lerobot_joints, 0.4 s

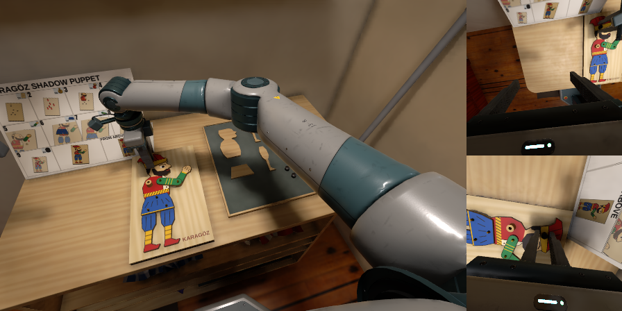R joints 81 -4 -89 62 81 -87 -23, 655 124 42, 0 0 -100, 100 0 0, 25. L joints 104 64 -83 108 -78 107 -135, 529 410 295, 0 0 -100, 0 -100 0, 128. Torso joints 632. Base. Head -16 49. Camera 131 -18 604, 63 -18 -75, -28 -96 0
{"right_j1.pos": 80.6, "right_j2.pos": -4.4, "right_j3.pos": -89.3, "right_j4.pos": 62.5, "right_j5.pos": 80.6, "right_j6.pos": -86.8, "right_j7.pos": -22.8, "right_grip.pos": 19, "left_j1.pos": 104.0, "left_j2.pos": 64.5, "left_j3.pos": -82.8, "left_j4.pos": 107.5, "left_j5.pos": -78.0, "left_j6.pos": 107.0, "left_j7.pos": -134.7, "left_grip.pos": 100, "t1.pos": 631.5, "forward.pos": 0.0, "left.pos": 0.0, "turn_left.pos": 0.0, "pan.pos": -16.0, "tilt.pos": 48.7}

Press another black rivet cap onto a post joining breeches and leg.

{"right_j1.pos": 82.4, "right_j2.pos": -3.6, "right_j3.pos": -87.9, "right_j4.pos": 64.5, "right_j5.pos": 81.6, "right_j6.pos": -88.9, "right_j7.pos": -21.5, "right_grip.pos": 19, "left_j1.pos": 104.0, "left_j2.pos": 64.4, "left_j3.pos": -82.8, "left_j4.pos": 107.6, "left_j5.pos": -78.0, "left_j6.pos": 107.0, "left_j7.pos": -134.7, "left_grip.pos": 100, "t1.pos": 631.5, "forward.pos": 0.2, "left.pos": 0.0, "turn_left.pos": 0.0, "pan.pos": -16.0, "tilt.pos": 48.6}
